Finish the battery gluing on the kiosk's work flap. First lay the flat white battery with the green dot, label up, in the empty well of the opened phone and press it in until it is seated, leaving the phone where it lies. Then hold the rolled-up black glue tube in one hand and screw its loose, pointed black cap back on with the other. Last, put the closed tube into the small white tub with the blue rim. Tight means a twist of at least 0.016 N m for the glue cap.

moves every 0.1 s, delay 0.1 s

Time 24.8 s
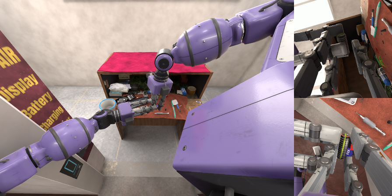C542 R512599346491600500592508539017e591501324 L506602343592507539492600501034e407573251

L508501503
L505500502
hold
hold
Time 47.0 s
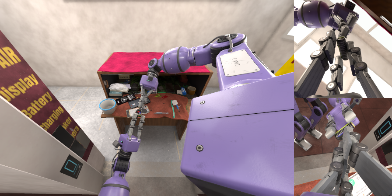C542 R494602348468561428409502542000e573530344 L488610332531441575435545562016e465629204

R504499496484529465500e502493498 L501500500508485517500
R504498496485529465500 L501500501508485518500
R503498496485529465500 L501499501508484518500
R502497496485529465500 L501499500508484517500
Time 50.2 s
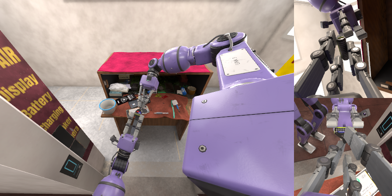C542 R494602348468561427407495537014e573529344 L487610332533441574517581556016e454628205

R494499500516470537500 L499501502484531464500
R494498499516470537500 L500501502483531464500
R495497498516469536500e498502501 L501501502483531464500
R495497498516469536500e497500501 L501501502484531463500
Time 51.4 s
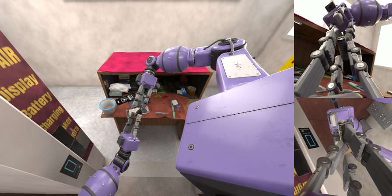C542 R491598346469561427544441432014e574533344 L488611333533437570557453432016e432617220

R503499496516470537500 L502498500484531463500
R504500496515470537500e504498498 L502498500485530463500e493491512
R505500497516469537500 L502498500485531463500
R505501498516469537500 L501498500485531463500
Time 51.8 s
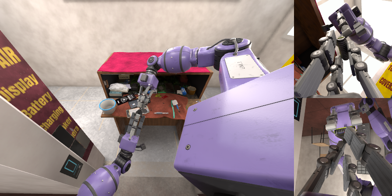C542 R492597344468561427589494456014e577533342 L488611333530437571488423437016e429614225

R505502498516470536500 L501498500485531463500
R505503499515471535500 L501498500485529464500
R504503499512476529500 L500497500488524471500
R502503499509482521500 L500498500492518479500
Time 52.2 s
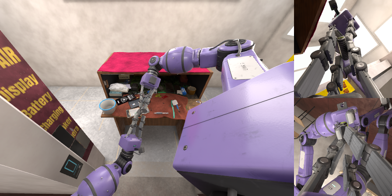C542 R494597344468561427590543496014e579533341 L489611333529437573432433469016e426611228

R501502499505490511500 L500498500496509489500
R500502500502497504500
R500502499 L500499501500500500500
hold
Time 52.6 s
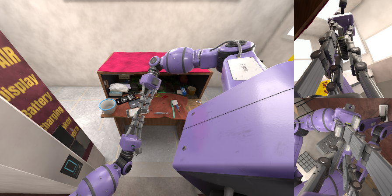C542 R495598344468561427579559514014e580534341 L489611333528438573417446487016e425610229

R500501499500499500491
R500501499500499500491
R500501499500500500491
hold
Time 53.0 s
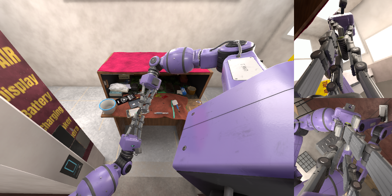C542 R495598344468561427579559515014e580534341 L488611333528438573417446487016e425610229

hold
R500501499500499500493
hold
R499501499500500500497
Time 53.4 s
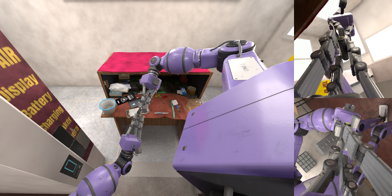C542 R495598344468561428579559515003e580534341 L488611333528438573417446487016e425610229

hold
hold
hold
hold
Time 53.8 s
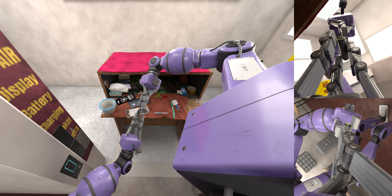C542 R495598343468561427579559515000e580534341 L489610333529438573417446487016e425610229

R500500500500500500503
R500500500500500500506
hold
hold
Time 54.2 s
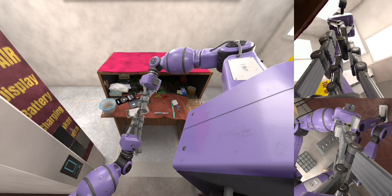C542 R495598344468561428579559515000e580534341 L488611333528438573417446487016e425610229

R500501499
hold
hold
hold
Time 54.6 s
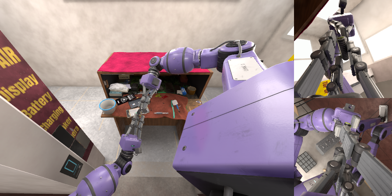C542 R495598344468561428579559515000e580534341 L488611333528438573417446487016e425610229

R499500499497506492500 L501499500504494507500
R497499499493513484500 L500500501507487516500e503501500
R496499500489520476500 L500500501511480524500
R495499501486526469500 L500500501514474531500
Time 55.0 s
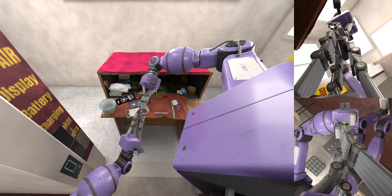C542 R494597344468561427589546500000e579534341 L488611333529437572429435472016e425610229

R495500501485528466500e495496503 L500500501515471534500
R495500501486529466500 L500499501515471535500
R495501502486529465500 L499499501516471535500
R495502503485529465500 L499500500516471535500e504506495
